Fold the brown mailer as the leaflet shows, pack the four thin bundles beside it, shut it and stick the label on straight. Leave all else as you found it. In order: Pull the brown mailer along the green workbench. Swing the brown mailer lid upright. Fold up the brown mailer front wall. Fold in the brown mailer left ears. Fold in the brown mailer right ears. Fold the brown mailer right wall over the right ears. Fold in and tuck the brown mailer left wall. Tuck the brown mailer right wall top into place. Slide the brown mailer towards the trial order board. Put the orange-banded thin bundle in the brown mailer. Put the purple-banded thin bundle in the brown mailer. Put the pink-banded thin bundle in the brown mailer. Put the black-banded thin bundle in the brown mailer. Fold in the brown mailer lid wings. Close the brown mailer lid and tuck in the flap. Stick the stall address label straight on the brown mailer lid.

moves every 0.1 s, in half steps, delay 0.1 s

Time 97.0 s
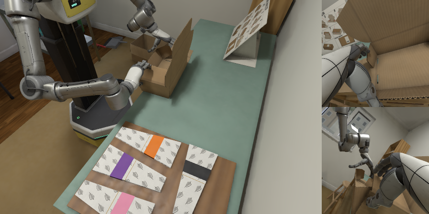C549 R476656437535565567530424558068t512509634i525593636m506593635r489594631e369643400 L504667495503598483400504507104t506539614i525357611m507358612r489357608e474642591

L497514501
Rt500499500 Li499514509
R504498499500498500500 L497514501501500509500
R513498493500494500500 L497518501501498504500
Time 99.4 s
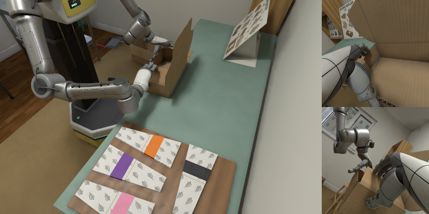C549 R485657433530565569526424560069t512508634i525593636m506593635r489594631e382640400 L506668485518597481408509461104t506539615i526358612m506357612r489357608e466651567

Lt500501499
L500512500i495513508m501501501
Lt500501499
hold
Rt501504500
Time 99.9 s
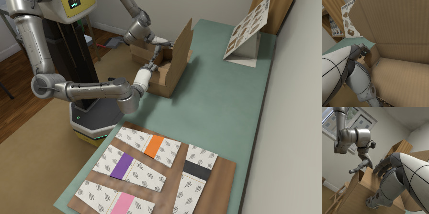C549 R485657433530565569526424560069t512508634i525593636m506593635r489594631e382640400 L506668484518597481409509460104t506539615i526358612m506357612r489357608e466651566

R503502505496498501500t500499500i500498500m500498500r500497500
R503506509483498507500t500505500r500495500 Lm502501501
R507510513473500512500t500506500i499497500r500495500 Li495513507
R508514513467500513500t500507500i499497500m500498500r500496500
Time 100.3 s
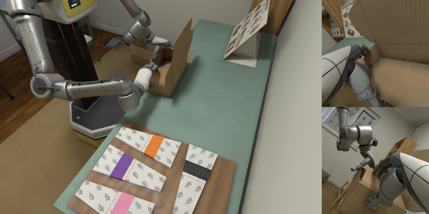C549 R485658434527572564528431566067t512509634i525592636m506592635r489590631e382639399 L506668484518597482409509460104t506539614i526358612m506357612r489357608e466651566

R507516511467500513500t500506500i500497500m500497500r500497500 Lm501502501
R505518510469500513500t500505500 Li494512508
R505518510469500513500t500504500m500498500e515472480
R503518509471500512500t500506500i500496500m500496500r500497500
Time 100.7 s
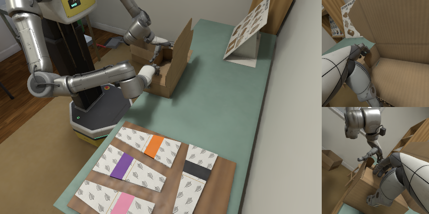C549 R486662434519588544534452581060t512513634i525589636m507590635r489587631e384634394 L506668484518597482409509460104t506539614i526358612m506357612r489357608e466651566

R500516506474500511500t500506500i500495500m500496500r500496500 Lm501502502
R499514504478500510500t500506500m500496500r500496500
R499514502481500507500t500506499i500495499m500495499r500496500
R500514500484500505500t500506499m500495500r500496500
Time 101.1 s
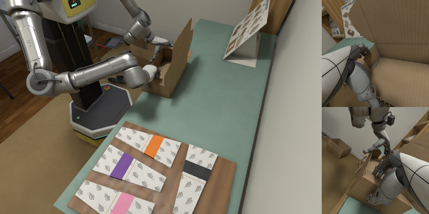C549 R486665434512595529537469588053t513517634i525586636m506587635r489583631e387629391 L506668484518597482409509460104t506539614i525358612m506357612r489357608e467651566

R498510499486500506500t499505499i500495500m500496500r500496500 Li494512507
R498510499486500506500t499504499m500497500r500497500
R498510499486500506500t499504500i500495500m500496500r500499500 Lm502503501
R498506499485500508500t500504500r500499500
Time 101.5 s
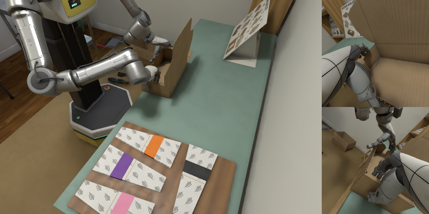C549 R485668434507598516538482591043t514522633i525581635m506582635r489579631e389627391 L506668484518597482409509460104t506539614i525358612m506357612r489357608e467651566

R499504497483500507500t500504500i500496500m500497500 Li493512507
R499504497481500507500t500504500i500496500m500497500
R498504499481500507500t500503500m500496500r500499500
R500502500481500507500t500503500i500496500m500496500
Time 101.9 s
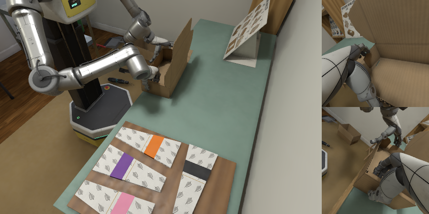C549 R485669432502600504539496592035t515527633i525577635m506578635r489578631e392625390 L506668484518597482409510460104t506539614i525358612m506357612r489357608e467651566

R500502500485500508500t500503500i500496500m500496500
R500500500492500504500t500503500i500496500m500496500r500499500
Rt500503499i500496499
Rt500503499i499496499m500496499
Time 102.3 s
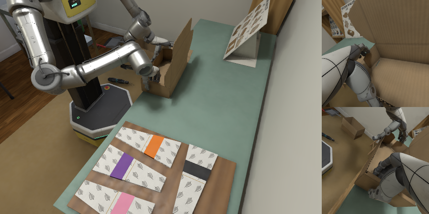C549 R485670432498600495539505592028t515530633i525574635m506575635r489577631e395623390 L506668484518597482409510460104t506539614i525358612m506357612r489357608e467651566

Rt500503499i499496499
Rt500502500 Lm502502502
Rt500503500i500496500r500499500 Li493511507
Rt500504499i500496499m500497499
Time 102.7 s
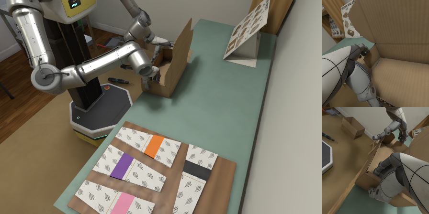C549 R485670432498600495539505592025t516532633i524573635m506573635r489577631e394623390 L506668484518597482409509460104t506539614i525358612m507357612r489357608e467651566

Rt500505499i500495499m500496499
Rt500507499i500494499r500499500
Rt500507499i500494499m500496500
Rt500509498i499493499m500496500r500499500
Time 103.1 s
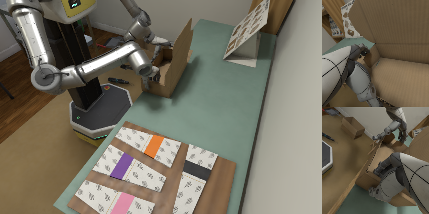C549 R485670431498600495539505592021t516534633i525570635m506571634r489576631e394623390 L506668484518597482409509460104t506539614i525358612m506357612r489357608e467651566

Rt500510497i499493498m500495499r500498500
Rt500512497i499493498m500495499
Rt500513496i499493498r500498500
Rt500514495m500497499r500498500
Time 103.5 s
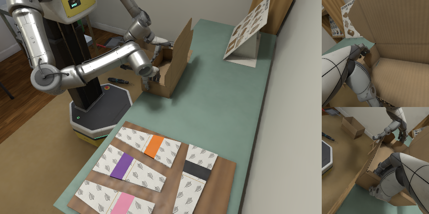C549 R484670431498600495539505592015t516536633i524566634m507567635r489574631e394623389 L506668484518597482409509460104t506539614i525358612m506357612r489357608e467651566

Rt500515495i500493498m500497499
Rt500516495m500497499r500498500
Rt500516494i500494498m500497499r500498500
Rt500518494i499493498m500497499r500497499
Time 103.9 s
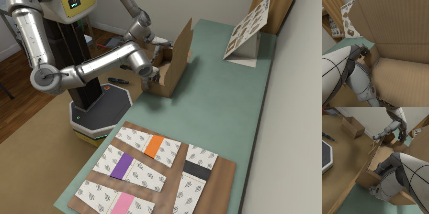C549 R484670431498600495539505592010t517538632i525563634m507565634r489571631e394623389 L506668484518597482409509460104t506539614i525358612m506357612r489357608e467651566

Rt500519493 Lt500500499m502503502
Rt500517494i499492498m500497499r500498500 Lt500499500i495512507
Rt500518493i499492497m500496499 Lt500500499
R502500507t500519492i499491497r500499500 Lt500501500
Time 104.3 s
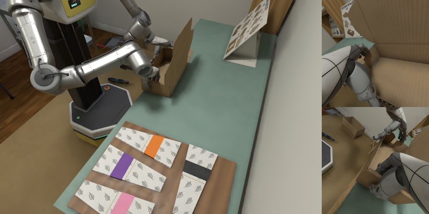C549 R484670431498600495539505592005t517541632i525562634m507563633r489569631e394623389 L506668484518597482409509460104t506538615i524357612m507357612r489357608e467651566

Rt500521491i498490496m499495499r500497499 Lt500501499
R502500507t500522491i498489496 Lt500501499
Rt500523490i498488496m499495498
Rt501525489m500494498r500499500
Rt501527488i498487495r500499500 Li495512506m501503501
Rt501528487i498486494m500493497
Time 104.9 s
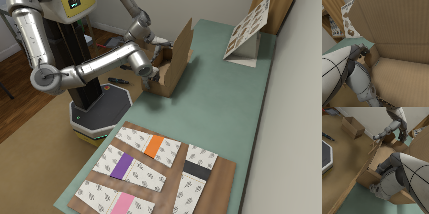C549 R484670431498600495539505592004t517541632i524561634m506562634r489566630e394623389 L506668484518597482409509460104t506539614i524358612m507357612r489357608e467651566

R502504507t501529486i498485494m500493497r500499500
R502510507t501530486r500498500 L499510502i495511507
Rt501531485 L499482502497500510500
Rt501532484i498484493m499493497r500498500 L500446500497504510500i497508506m501502502r500501501e464520461
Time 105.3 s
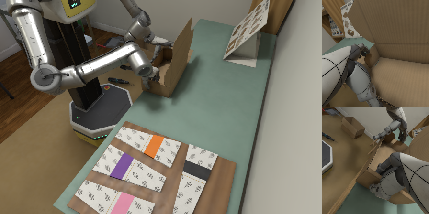C549 R484670431498600495539505592004t517541632i524560634m507561634r489564630e394623390 L506668484518597482409509460104t506539614i524358611m507358612r489357608e467651566

R501510504t501533484m499492497r500498500 L501438498499514508500t500497502i503500502m499503504r500505505e456524461
Rt501533483i497483492 L496456499503524505500t501493505i504499503m499505507r500508508e487506489
Rt501534482i497482492m500491496r500497499 L496474499502530501500t501492508i503503505m499508508r500510509e514494517
Rt501534482 L497484497503534499500t501489509i501508507m500510509r500511509
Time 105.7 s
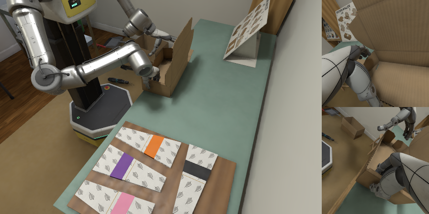C549 R485670431498600495539505592003t517542632i525561634m506562634r489563630e394623390 L505659484512597481406505467104t506538616i523365617m507361616r489360611e462653561

Rt501535481i498481491r500497499 L499488496504538499500t501489507i501510508m500511509r500511509
Rt501535481 L499488497504538501500t501489505i500511508m500511508r500511508
Rt501535481 L499488497502538501500t501492504i500511508m500511508r500511507
Rt501535481 L499490497502538501500i500511507m500511507r500511507e526482536
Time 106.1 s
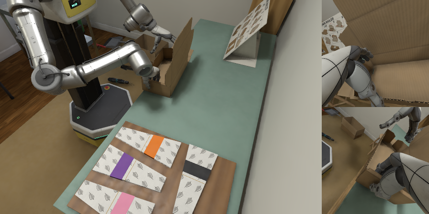C549 R485670431498600495539505592003t517542632i526561634m507562634r489562630e394623390 L505655482506598482400506497104t507524626i525375627m507375628r489375624e467651567

Rt501535481 L501490498503538499500t500497501i500511506m500511505r500511505e529478534
Rt501535481 L503488497503536499500t500497501i500512503m500512502r500511503e528478532
Rt501535481r500497499 L503486497502536501500t501495503i500512502m500511501r500511501
Rt501535481 L503488497504538501500t501495503i500510500m500511500r500511500
